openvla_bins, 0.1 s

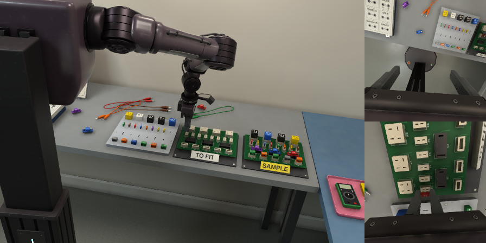R 21 23 1455, -6 85 52, -18 51 -84, 18. L -333 -266 1177, -6 85 52, 100 8 -1, 110. Base. Camera 824, 6 -85 -52

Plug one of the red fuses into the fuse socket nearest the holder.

128 130 129 128 128 128 0 128 128 128 128 128 128 255 128 128 128
